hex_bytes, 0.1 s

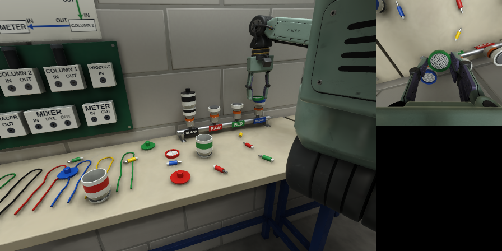R 274 152 708, 0 100 0, -100 0 4, 50. Base. Camera 316, -2 35 93, 100 7 0

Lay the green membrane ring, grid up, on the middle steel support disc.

77E8DD7C68168017939DA800800800
